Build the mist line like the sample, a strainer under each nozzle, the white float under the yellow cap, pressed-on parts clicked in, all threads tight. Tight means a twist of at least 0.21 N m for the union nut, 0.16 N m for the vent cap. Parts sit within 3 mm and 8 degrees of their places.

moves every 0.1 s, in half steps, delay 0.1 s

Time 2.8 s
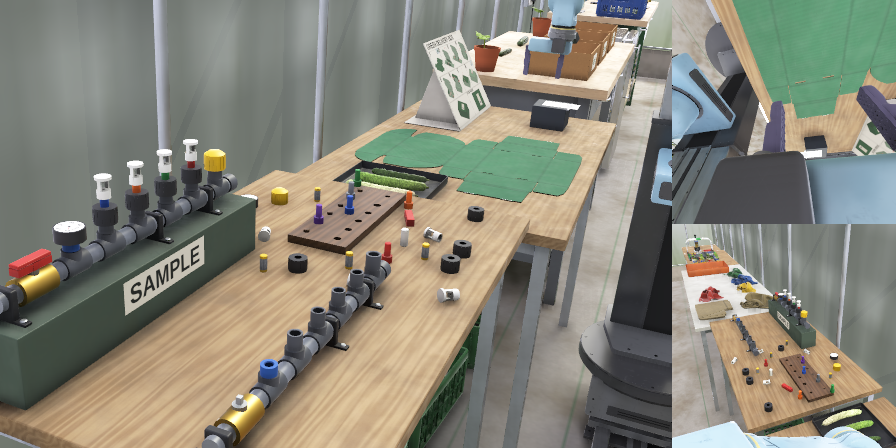C522 R653590745500600500409500541072e723501730

hold
B501500499
B505500497
B510500494
B516500491
B521500488
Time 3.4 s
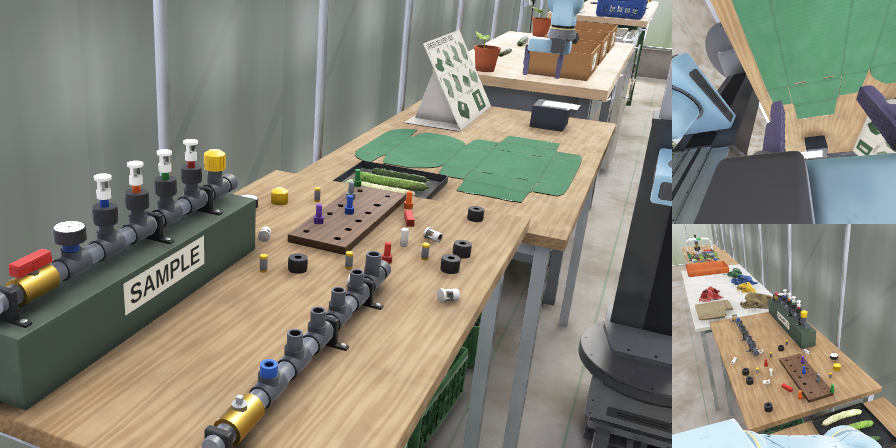C522 R652590744500600500409500542072e722501729

B526500485
B531501483
B536501480
B540501478
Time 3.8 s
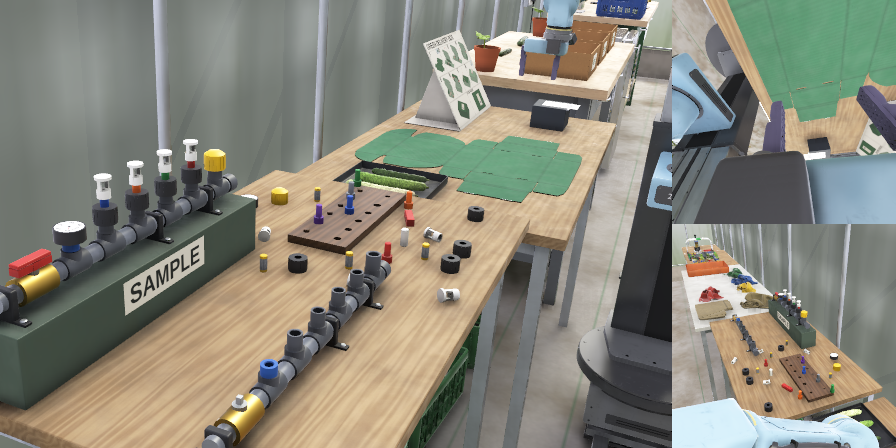C522 R648590738500600500411500546072e718501720

B544503475
B548505473
B552505471
B556506469
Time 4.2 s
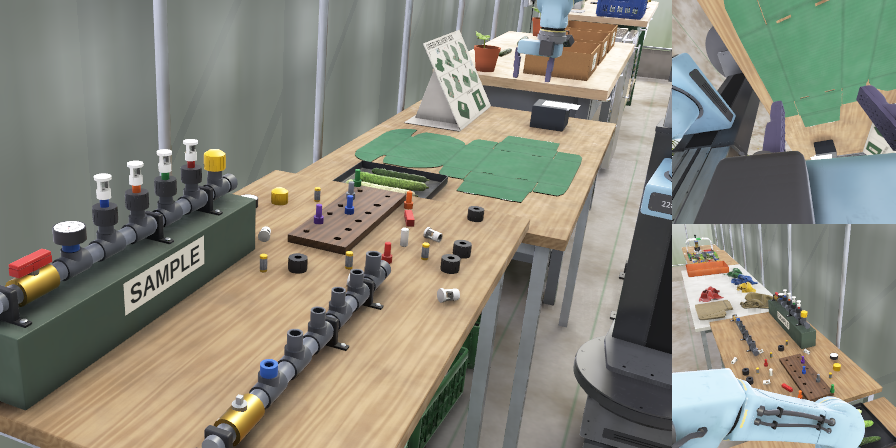C522 R641590729500600500415500553072e709501705

B559509467
B561511466
B564513465
B567515463
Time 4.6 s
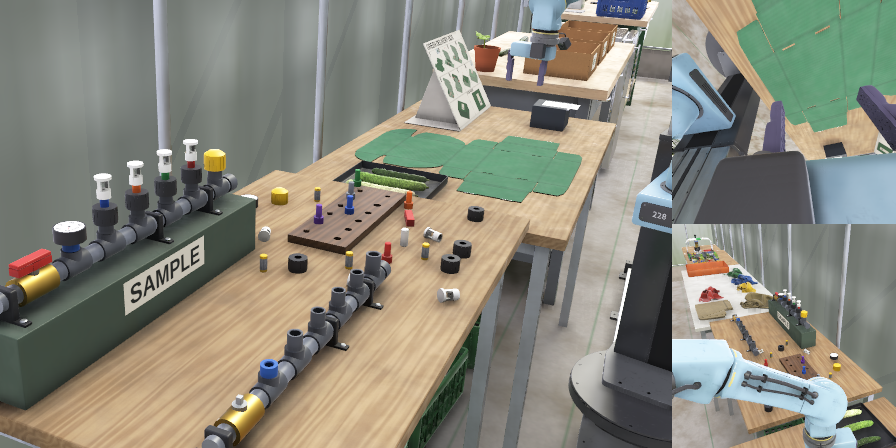C522 R633590715500600500421500561072e698501685

B568517462
B569520461
B569522461
B569524461
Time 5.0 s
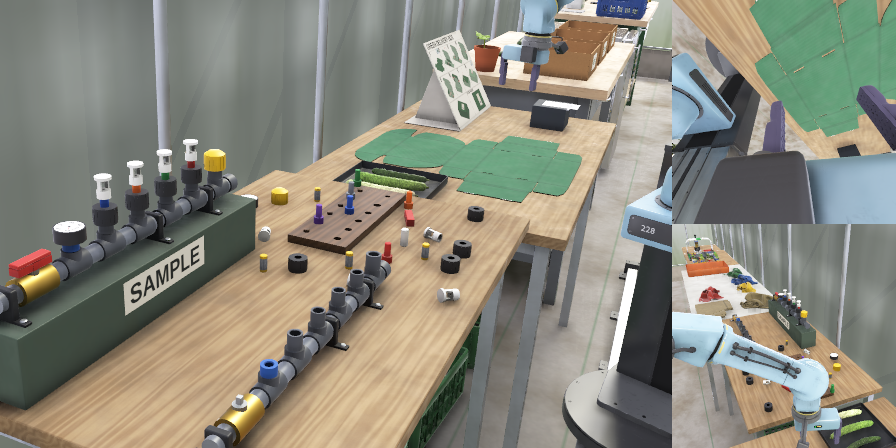C522 R624590699500600500428500570072e686501662

B568526461
B566528461
B564530462
B563531463
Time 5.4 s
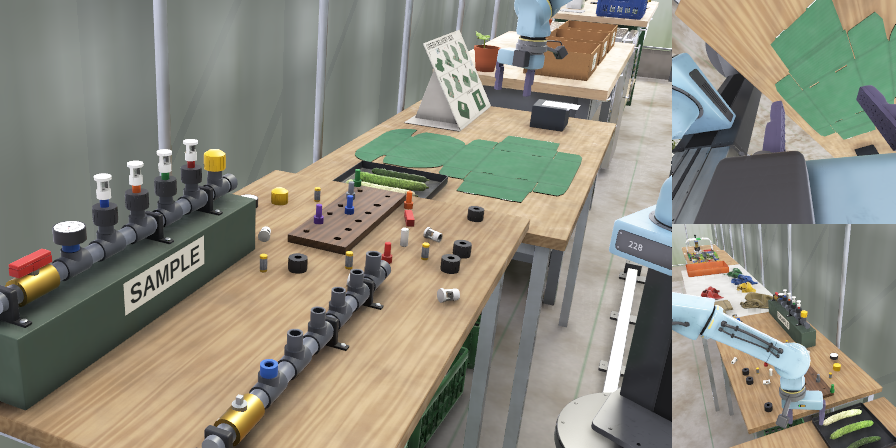C522 R617590681500600500437500578072e673501636

B561532463
B557533464
B554533465
B551532467
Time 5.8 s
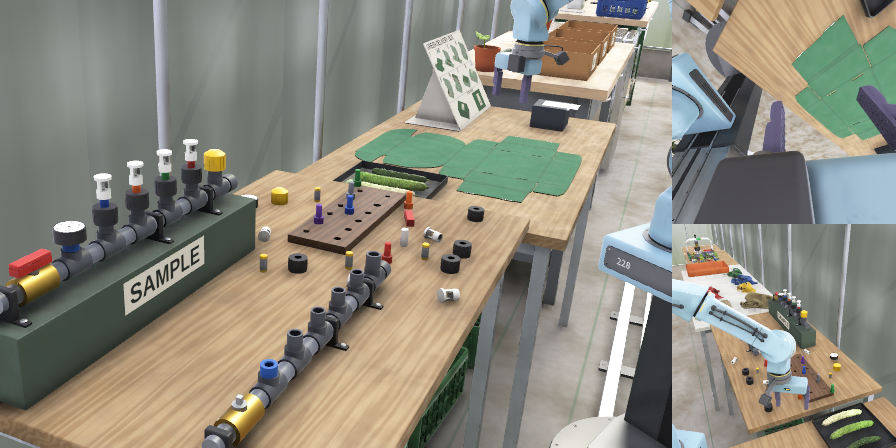C522 R611590661500600500448500585072e660501607

B547532469
B542531471
B538529473
B534527475
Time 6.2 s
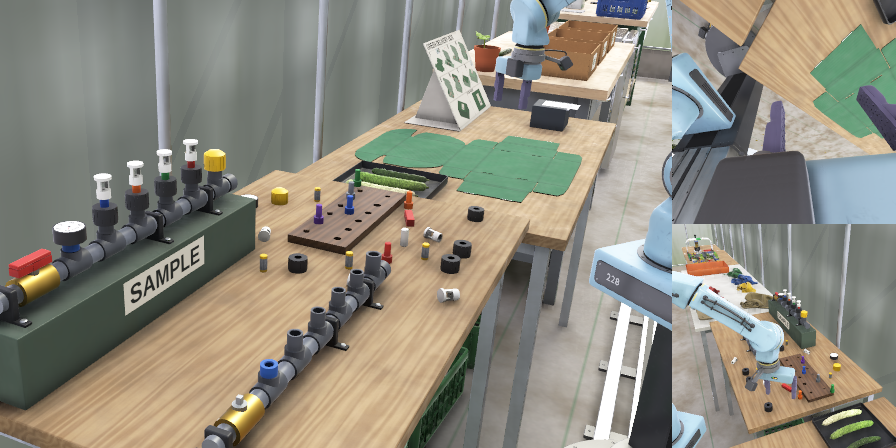C522 R607590648500600500455500589072e653501593

B531525478
B527523480
B522521483
B518517486
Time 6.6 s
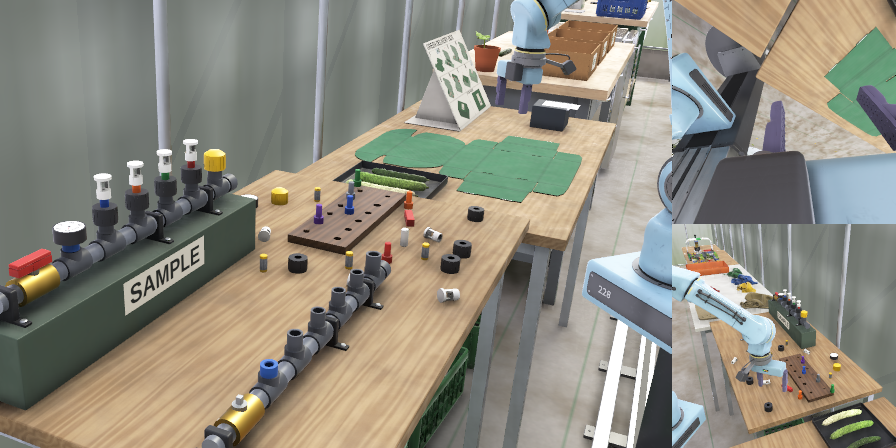C522 R605590637500600500462500592072e647501579

B515513488
B510509491
B504504494
hold
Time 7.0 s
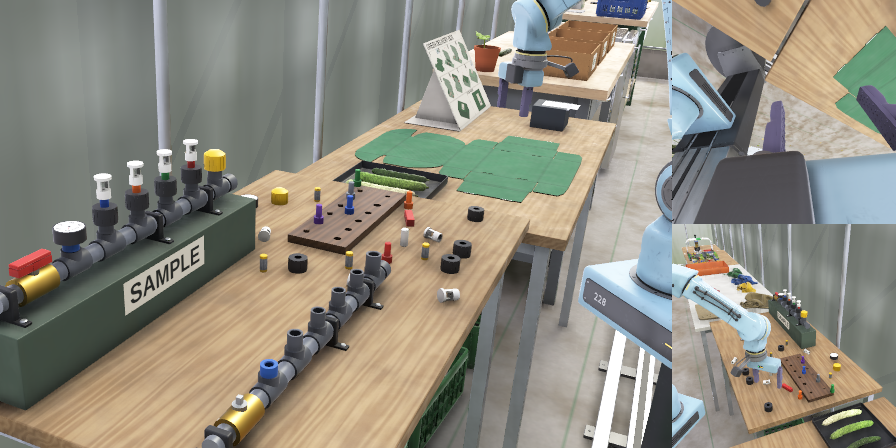C522 R604590632500600500465500594072e644501572

hold
hold
hold
hold
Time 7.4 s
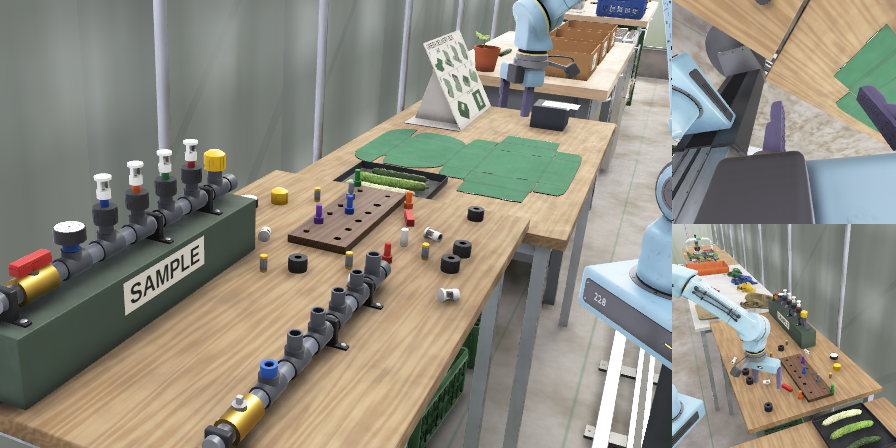C522 R605590632500600500465500594072e644501572

E503502
E521516
E551538
E580559
E595570
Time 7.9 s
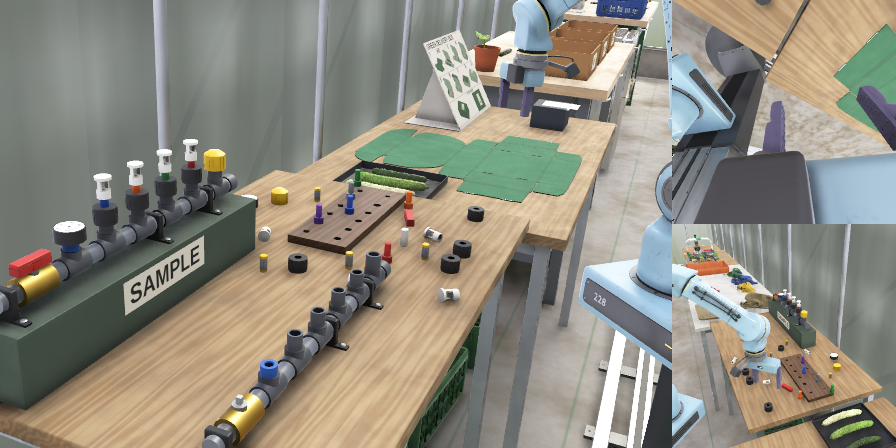C522 R605590632500600500465500594072e644501572

E588565
E561544
hold
hold
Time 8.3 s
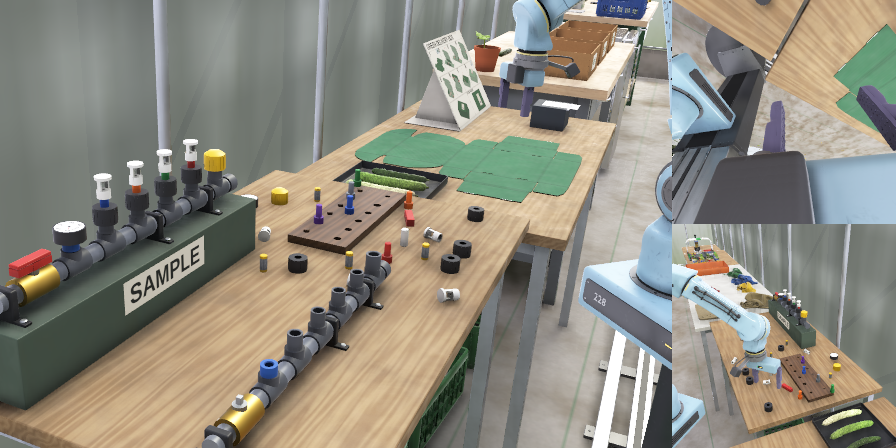C522 R605590632500600500465500594072e644501572

hold
hold
hold
hold
R498490498502498500460
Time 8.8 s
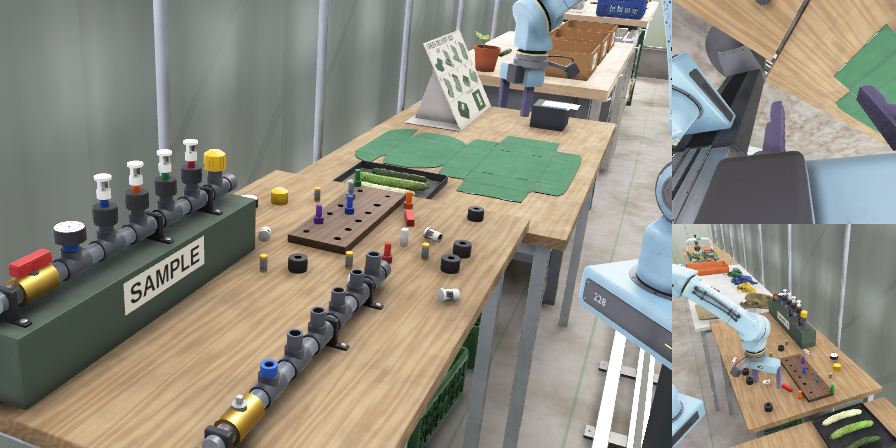C522 R605590632500600500465500594072e644501572

R490480494504494500460
R467484485514480499460
R445494474524464497466
R425502463534452493500
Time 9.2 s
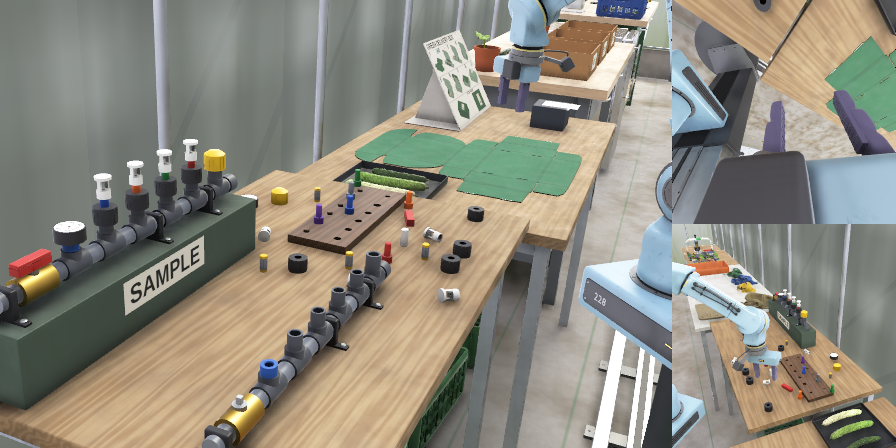C522 R600587630500600508455493589042e644500569

R410510457540444488500
R402514456541440482500
R402516454543442478500
R404518456543444476500
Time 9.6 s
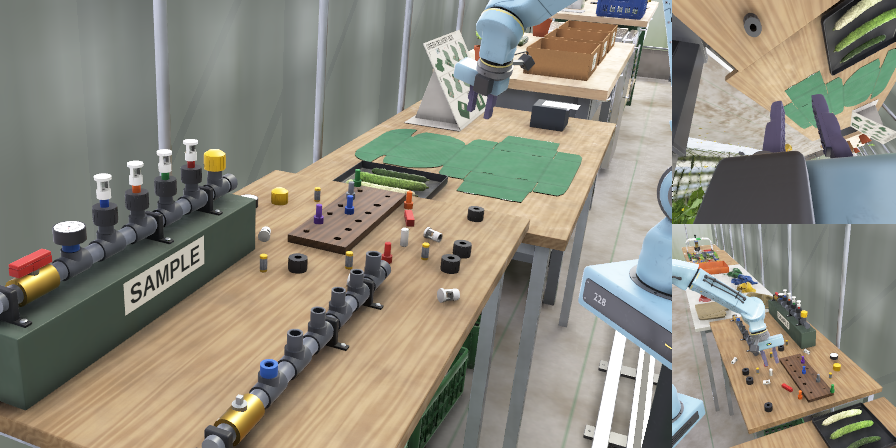C522 R577590619501591541418478553028e636500563

R406524456541446472500
R412544459539452468500
R423566463535460471500
R439588472529470475500e394552504
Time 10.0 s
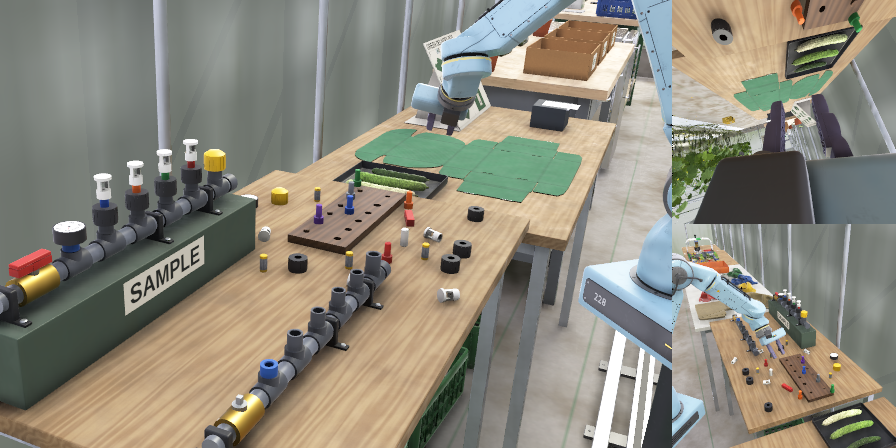C522 R560597611501578563402487517028e623504562

R457600480521480481500e398560508
R471608487514486487500
R484606491508492492500
R492592496504496496500
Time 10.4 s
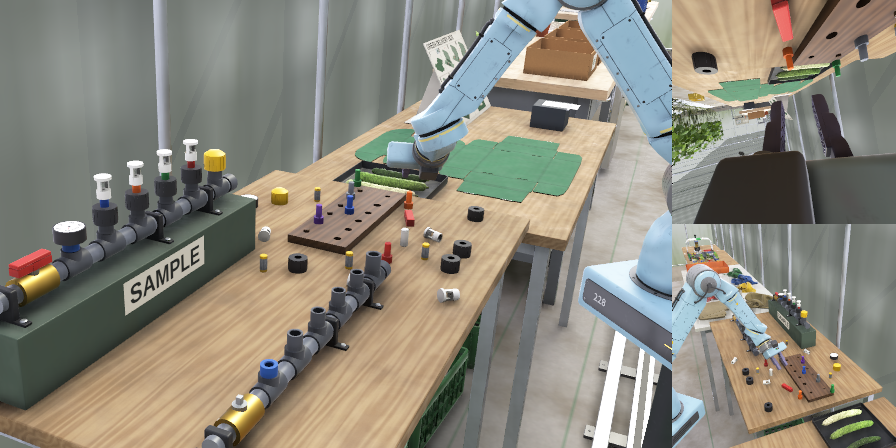C522 R551622607501567574400499502028e596521563

R496574498
R500550498500498500500
R500528500
R500514500
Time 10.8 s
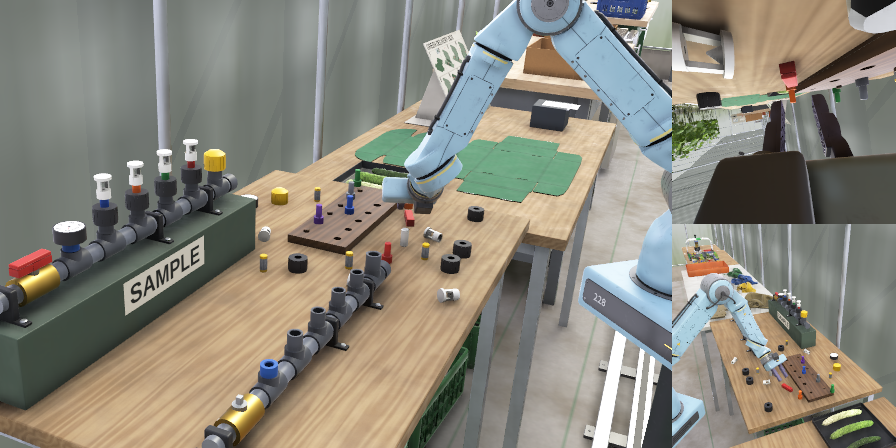C522 R550634606500567574400500500028e588527564

hold
hold
hold
hold
R500512508
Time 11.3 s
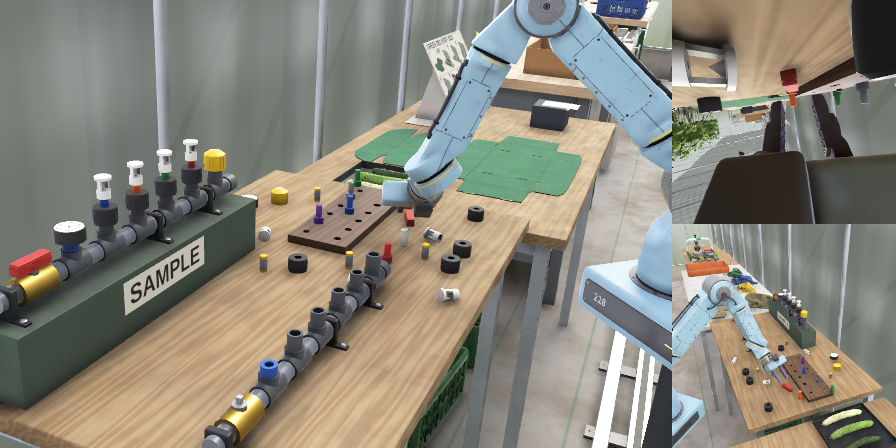C522 R550635606500567574400500501028e587529564

R501524514500502498500
R499528516
R498524512
R498514506e492510510
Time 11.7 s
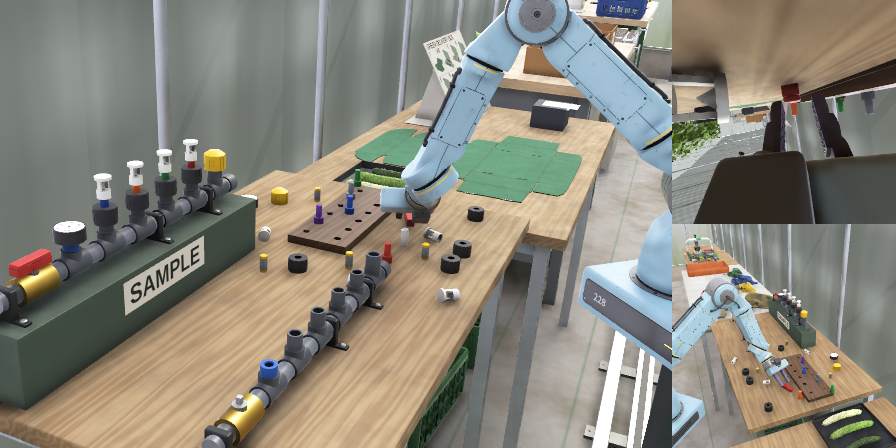C522 R550640609502567574400501501028e585532566

Re498504508
hold
hold
R500498502500500500472
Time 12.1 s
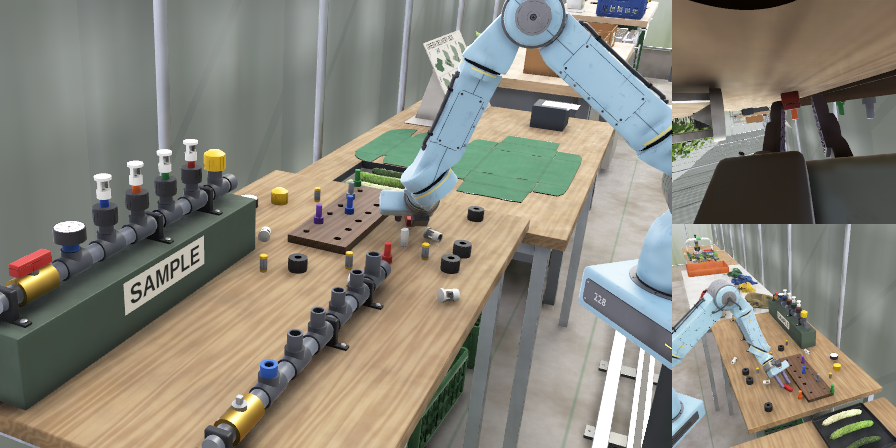C522 R550641610502567574400501501028e584533567

hold
R500500500
hold
hold
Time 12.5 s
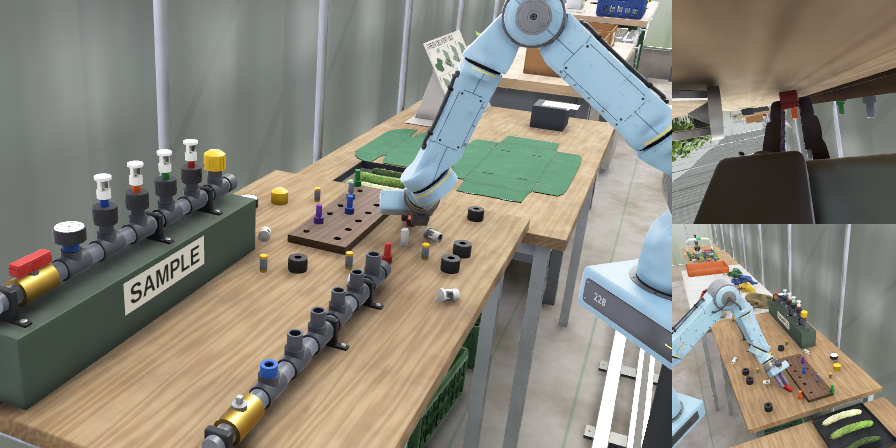C522 R550641610502567574400501502015e584533567

hold
R500498500
R500488500
R500472500
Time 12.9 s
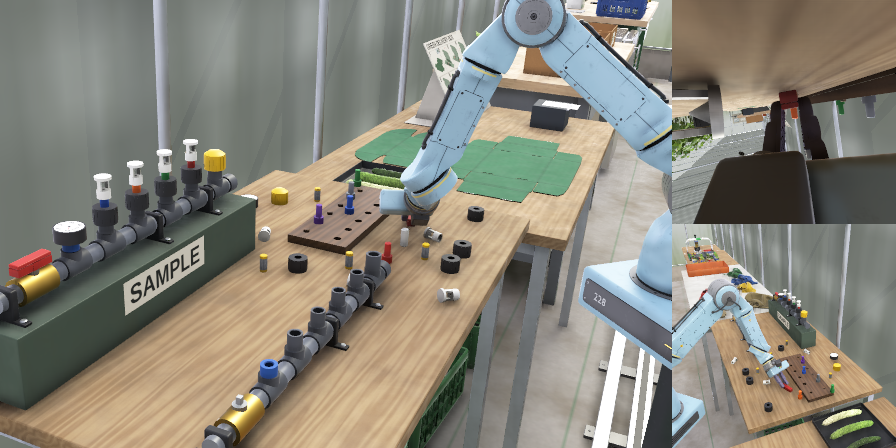C522 R550640610502567574400501501015e584533567

R500444496500500502500
R498420490498504504500
R491404474494510512500
R482400457489518520500
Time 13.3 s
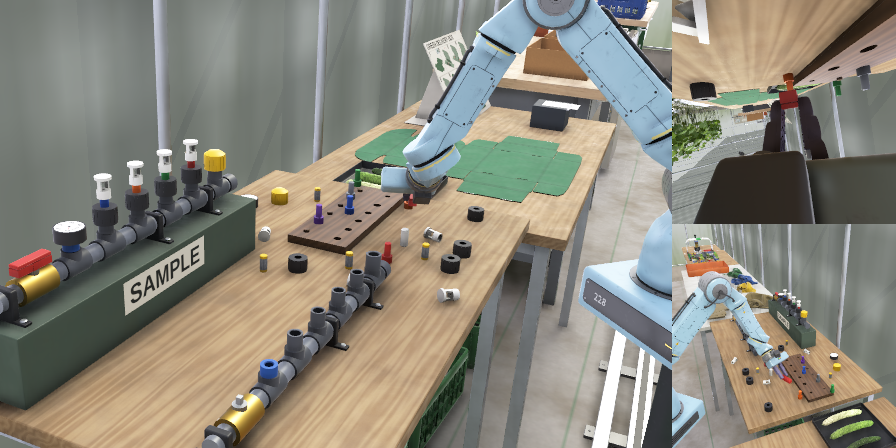C522 R549627608501568573400498503015e591525565

R473416431481528531500
R466440409476538541500e540468486
R460470393470546545500
R458492388468552545500
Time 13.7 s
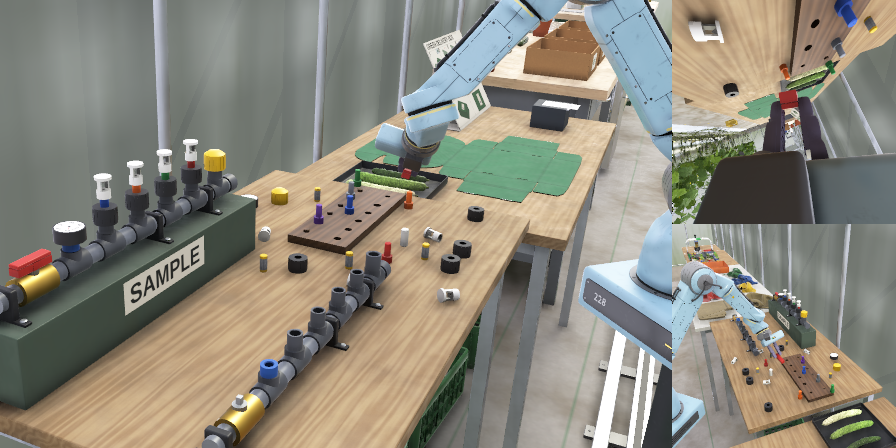C522 R542610588497580560410471534015e603514560

R455502384466556541500
R455504382465558539500
R457504384463558535500
R457504384463560531500
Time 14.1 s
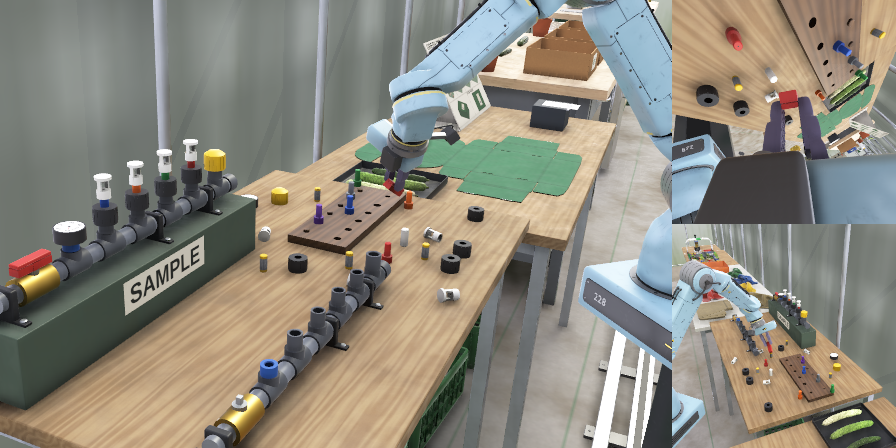C522 R533610566493590542440462571015e601515556

R456502386463562529500
R455502382461562526500
R457500382461564522500e473520483
R457502384461564518500
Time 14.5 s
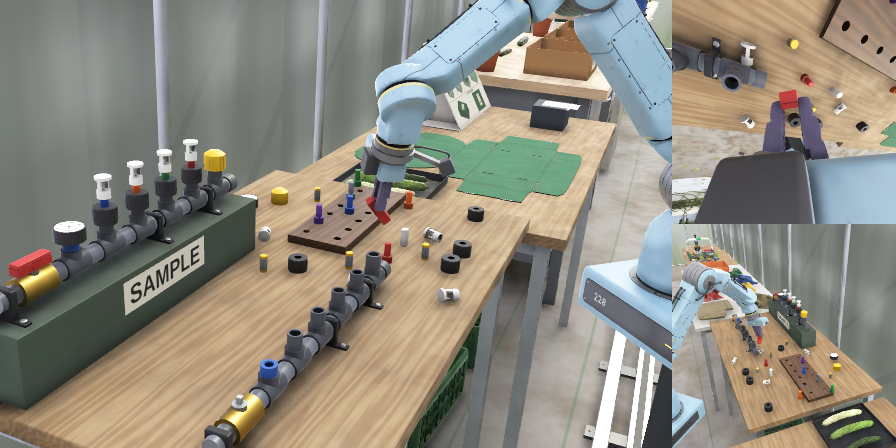C522 R523611540488597519488479597015e597518551

R455502384458564514500
R455500384458564510500
R455500384456566506500
R455500384456564502500
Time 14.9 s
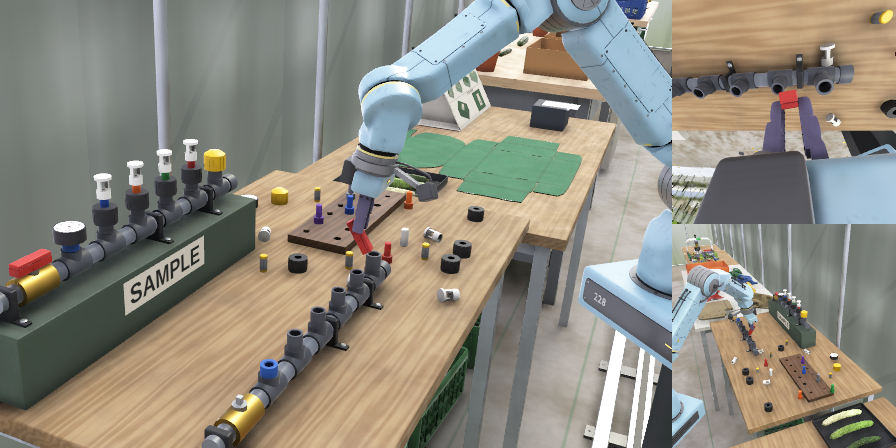C522 R514611514483598496537510592015e590523546

R458500386456564498500
R457500384456564494500
R455498382454562490500
R455498384451560486500
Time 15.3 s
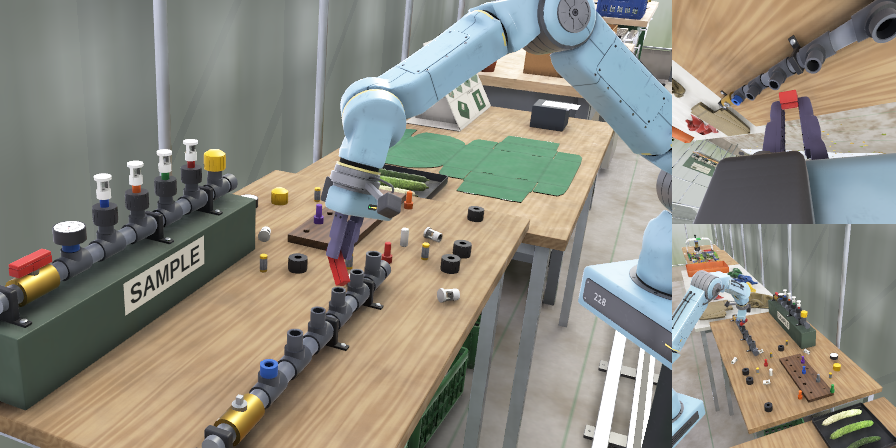C522 R504610488478594473576534556015e583531537

R456498386451558482500e465554463
R456498386453556480500e466558459
R456500386453556476500e468566451
R458502388451552474500
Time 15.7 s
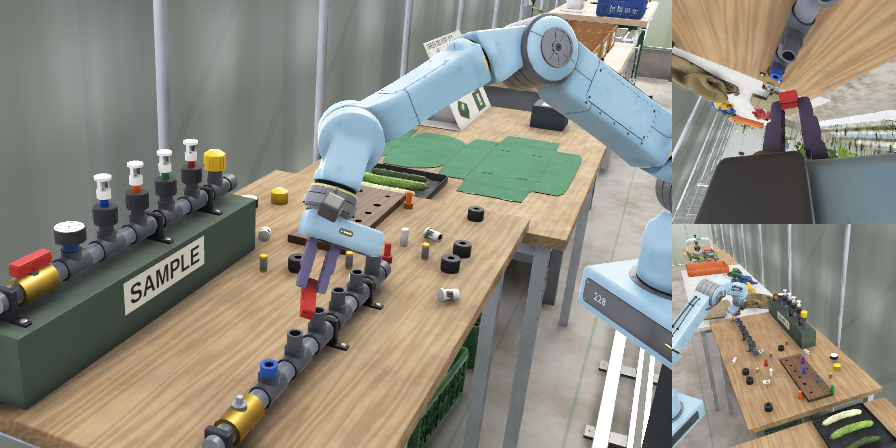C522 R494610462474583451595532504015e576542528

R460512393453546474500
R462524407459540474500
R471538431469530479500
R480544457479518487500
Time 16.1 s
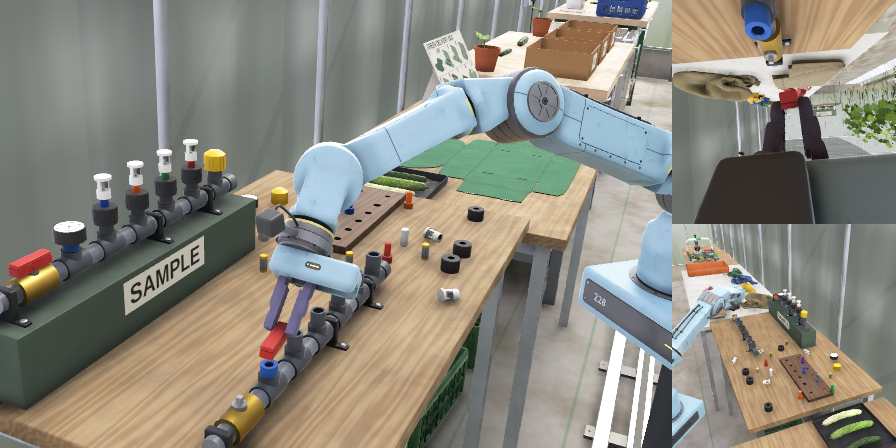C522 R486613440471570435594507465015e570560516

R491538478490508494500
R496528494496504498500
R500514500
hold
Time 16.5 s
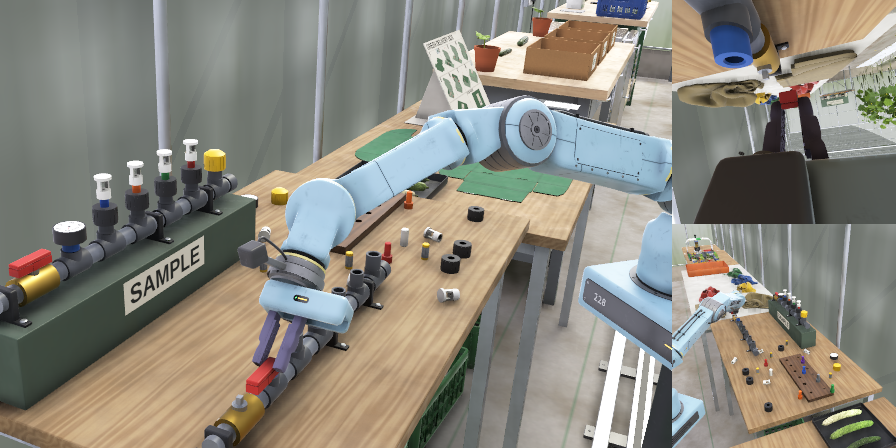C522 R484620436469566432591500459015e568569512

hold
hold
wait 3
R492504500
R484506503502500500500
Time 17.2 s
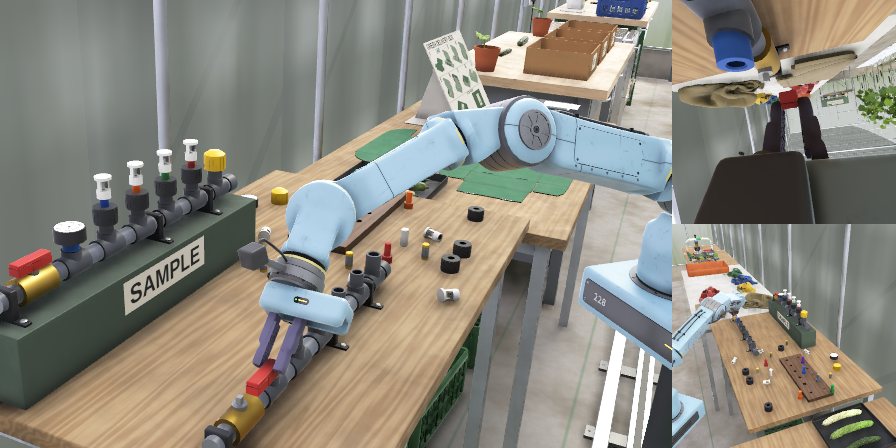C522 R484621436469567432591500459015e568569512

R476510503502500498500
R472508501502500498500
R474512501
R484510501
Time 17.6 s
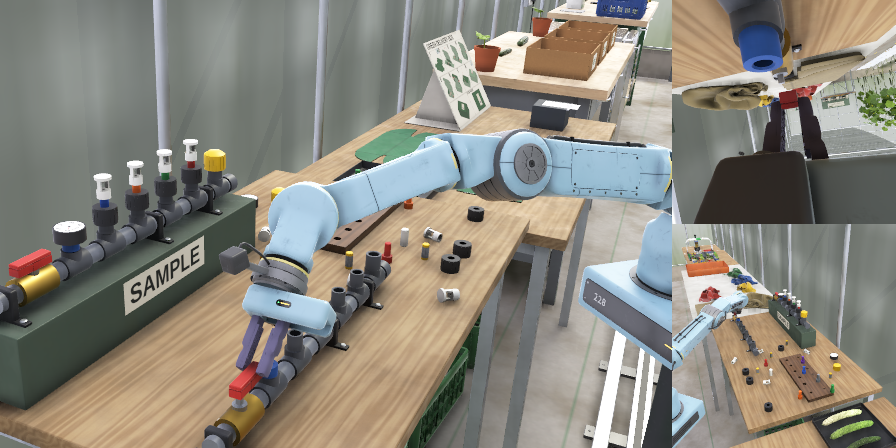C522 R478623436470568433591499459015e567584506

R494506500
R498504500
hold
hold
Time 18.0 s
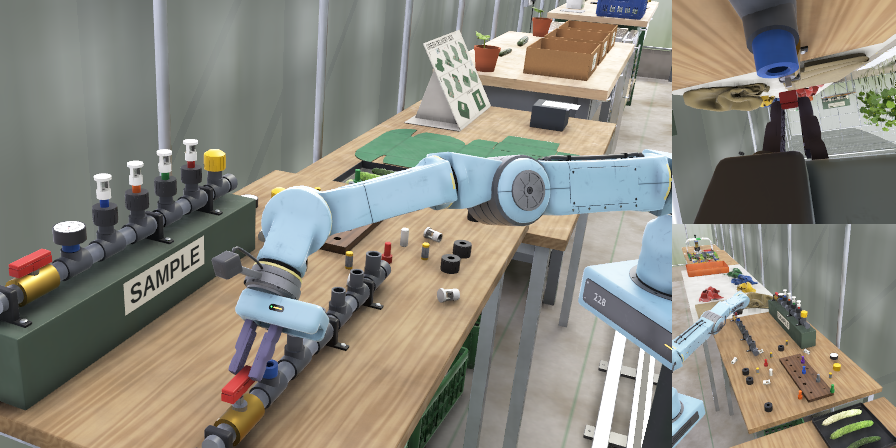C522 R477624436470568433591499459015e567588505

hold
R500508500e502534490
R500518500e499540486
R500524498502498500500e500520494
R500516502e496500500
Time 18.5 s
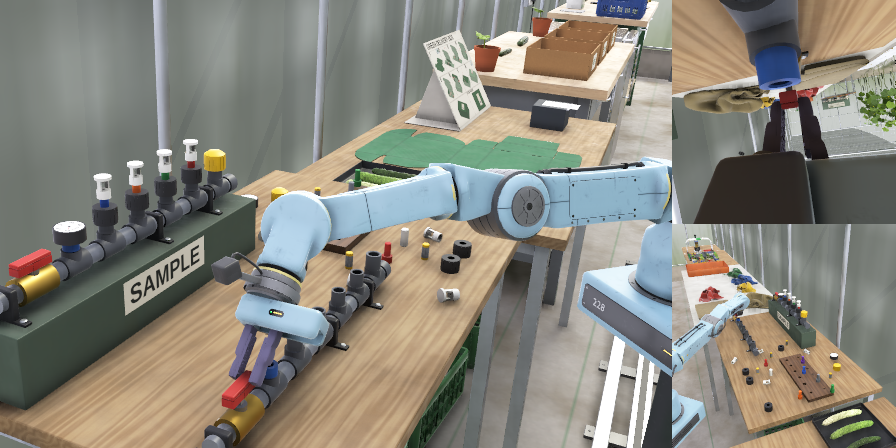C522 R477626436470568433591499459015e567594504

R500518500500500500500e498502500
R498524500e500510502
R500524502
R500528502
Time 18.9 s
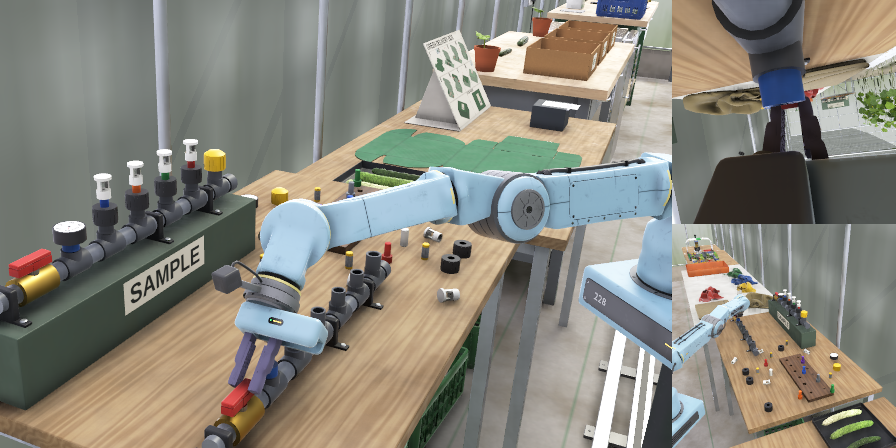C522 R477628436470568433591500459015e567594504

R500530502
hold
hold
R500520500
R500512500e502514494
